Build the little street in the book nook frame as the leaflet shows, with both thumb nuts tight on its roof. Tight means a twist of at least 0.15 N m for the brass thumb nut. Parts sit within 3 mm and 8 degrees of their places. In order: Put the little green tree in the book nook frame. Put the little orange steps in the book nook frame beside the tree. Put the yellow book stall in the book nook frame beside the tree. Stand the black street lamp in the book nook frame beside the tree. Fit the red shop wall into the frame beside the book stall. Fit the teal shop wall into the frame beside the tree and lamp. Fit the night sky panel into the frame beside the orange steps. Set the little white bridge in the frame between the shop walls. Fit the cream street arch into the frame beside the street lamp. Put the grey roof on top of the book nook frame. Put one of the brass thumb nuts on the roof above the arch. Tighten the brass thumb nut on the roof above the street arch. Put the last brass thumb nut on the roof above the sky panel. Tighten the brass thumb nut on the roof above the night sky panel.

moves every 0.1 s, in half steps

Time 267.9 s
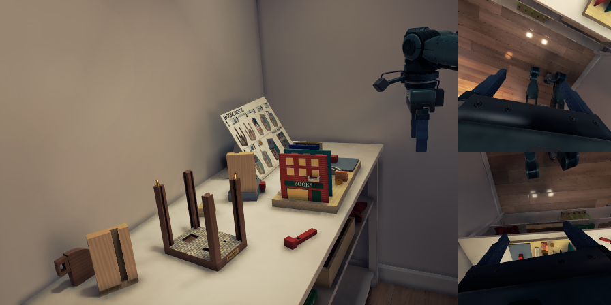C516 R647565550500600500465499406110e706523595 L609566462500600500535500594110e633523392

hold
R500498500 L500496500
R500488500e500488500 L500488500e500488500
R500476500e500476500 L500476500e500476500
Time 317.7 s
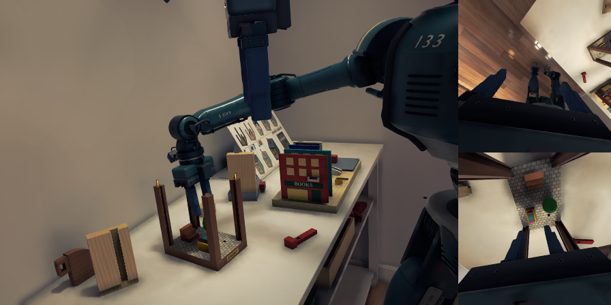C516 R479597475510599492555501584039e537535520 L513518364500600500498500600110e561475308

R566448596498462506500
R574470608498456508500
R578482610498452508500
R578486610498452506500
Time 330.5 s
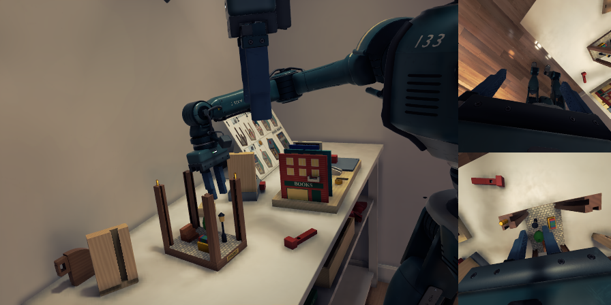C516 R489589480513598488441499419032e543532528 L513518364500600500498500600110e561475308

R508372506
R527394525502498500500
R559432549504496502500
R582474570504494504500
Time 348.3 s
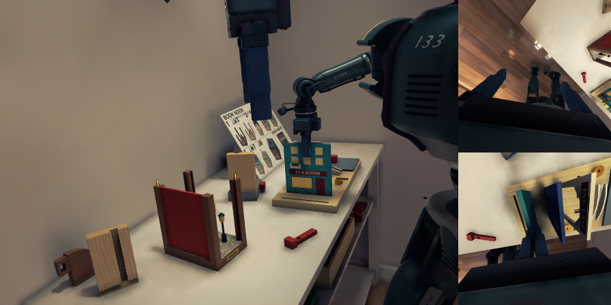C516 R558591544499600501547500588005e632518544 L513518364500600500498500600110e561475308

R474438481e490506506
R441438459500504500500e447508523
R415440440e411504534
R405442434500504498500e391504534
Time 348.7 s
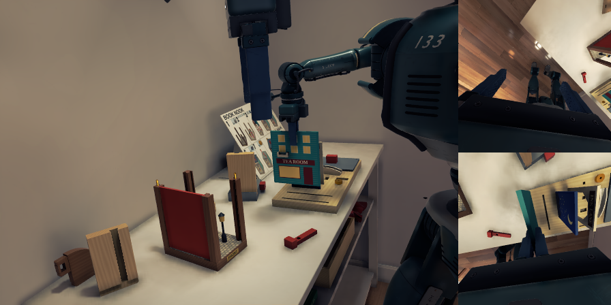C516 R545578535499600501549500587005e622519548 L512518364500600500498500600110e561475308

R401442434500506500500
R401440434500506500500
R404440432500506500500
R404440430500506500500
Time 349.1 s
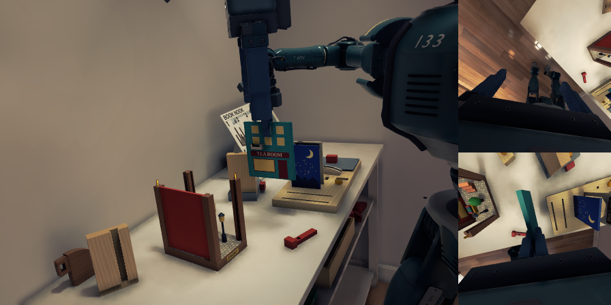C516 R524565520500600501553500585005e596518552 L513518364500600500498500600110e561475308

R402442430500506502500
R402442432500504502500
R404440432500504500500
R404440432500504500500e389468451
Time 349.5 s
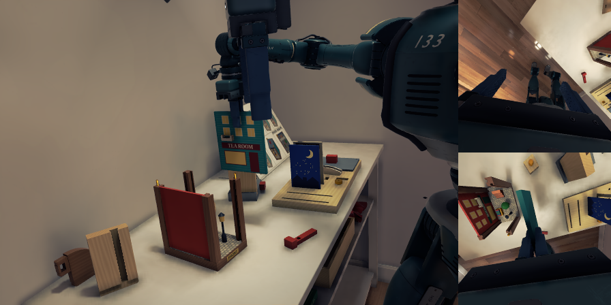C516 R504552506500600500556500583005e569514546 L513518364500600500498500600110e561475308

R407444434500506502500
R413448440
R431458452500504502500
R453470467
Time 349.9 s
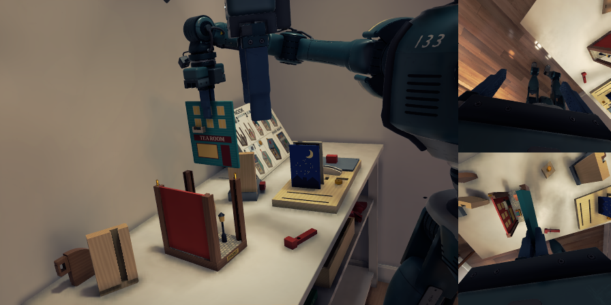C516 R487543494500600500559500581005e549507534 L512518364500600500498500600110e561475308

R472482481
R484490492
R492496498
R498498498
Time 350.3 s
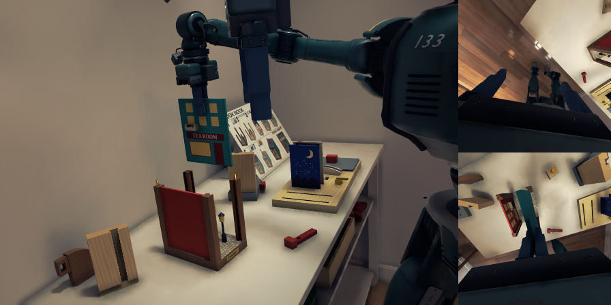C516 R484541493499600500559500581005e546506531 L513518364500600500498500600110e561475308

hold
hold
hold
hold
R502514502500502500500
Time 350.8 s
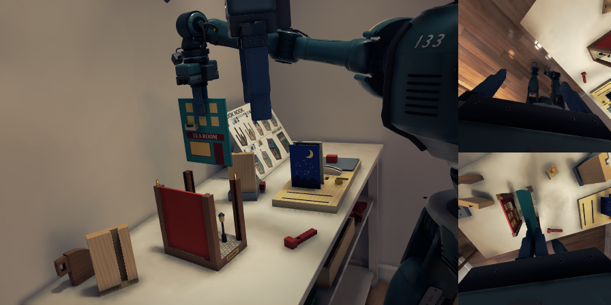C516 R484541492499600500559501581005e546506531 L513518364500600500498500600110e561475308

R502528504
R502530504
R502524500
R502516500
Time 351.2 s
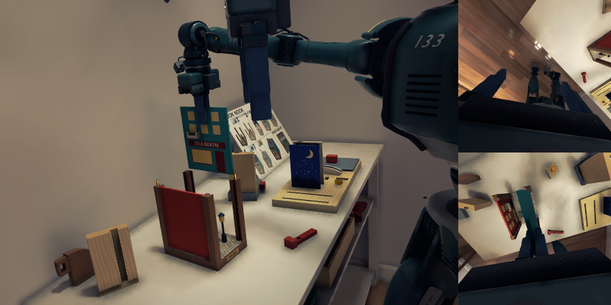C516 R484547493499600500559500580005e546508532 L513518364500600500498500600110e561475308

R500508500
hold
hold
R500500500
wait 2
R500500500
R500504500
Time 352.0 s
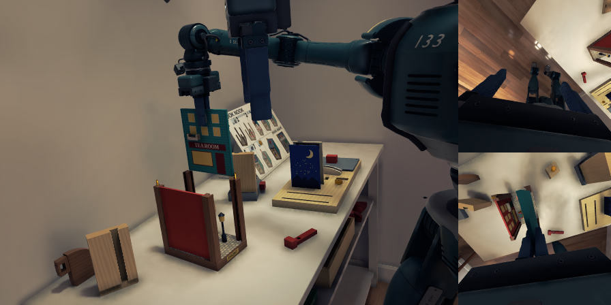C516 R484548493499600500559501580005e547509532 L513518364500600500498500600110e561475308

R500508500
R500514500
R500516500
R500514500
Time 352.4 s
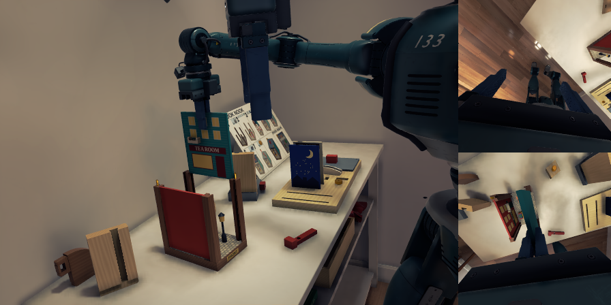C516 R484550493499600500559501580005e547510532 L513518364500600500498500600110e561475308

R500508500
hold
hold
hold
hold
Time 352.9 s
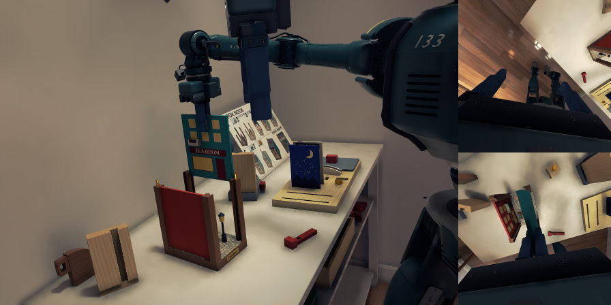C516 R484551493499600500559500580005e547510533 L513518364500600500498500600110e561475308

R500528500
R500560500
R502580500
R500582500
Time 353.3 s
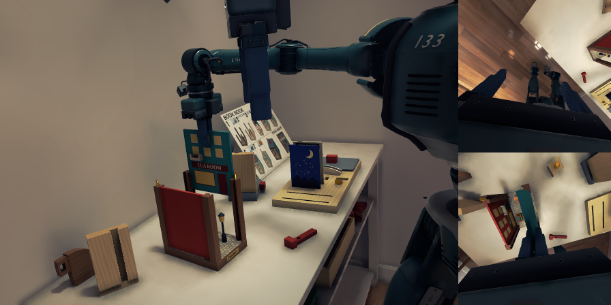C516 R484564493499600500560500580005e547514533 L512518364500600500498500600110e561475308

R500584500
R500586500e502524502
R500584500e504522502
R500580500
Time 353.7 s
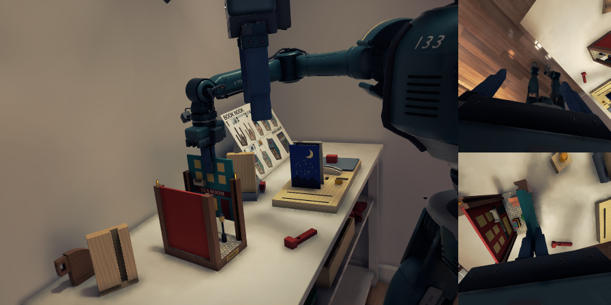C516 R484580493499600500560500580005e547520533 L513518364500600500498500600110e561475308

R502566500
R500550500
R500536500
R500524500
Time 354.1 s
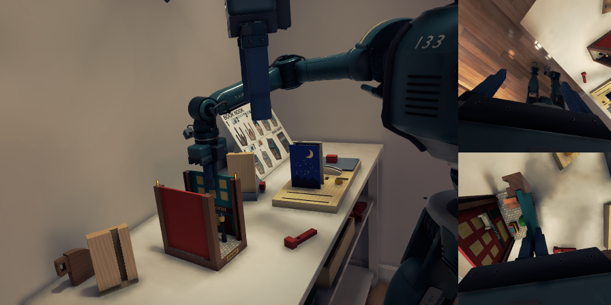C516 R484592493499600500560500580005e547524533 L513518364500600500498500600110e561475308

R500512500
hold
hold
hold
R500506500500500502523
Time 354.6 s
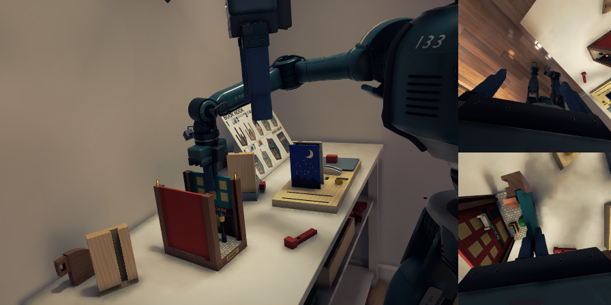C516 R484593493499600500560500580005e547525532 L513518364500600500498500600110e561475308

hold
hold
hold
hold
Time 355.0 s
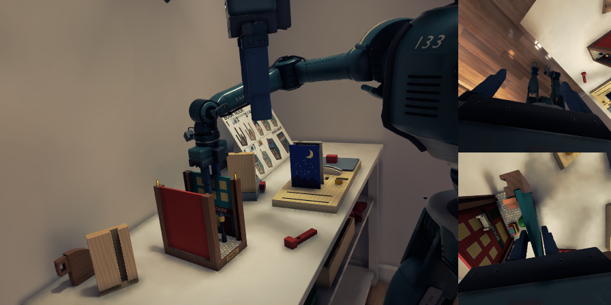C516 R484593493498600500560501580028e547525533 L513518364500600500498500600110e561475308

hold
R500490500
R500476500
R500450500
R500424500
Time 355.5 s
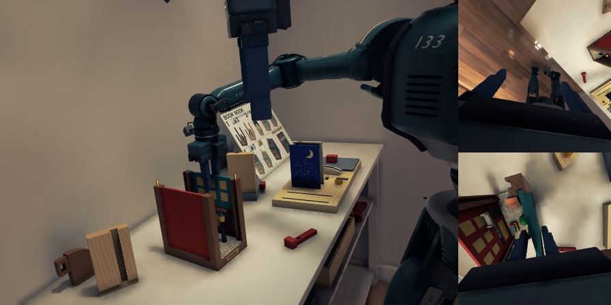C516 R484588493498600500560501580028e547523533 L513518364500600500498500600110e561475308

R516412516
R545422541500498498500
R575450566500496498500
R592486580500494498500
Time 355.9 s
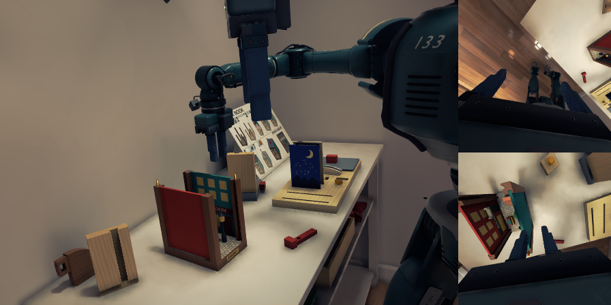C516 R493573500498600500558501581028e557518540 L513518364500600500498500600110e561475308

R598510586500494500500
R600518588500494500500
R600518588500494498500
R600518588500494498500
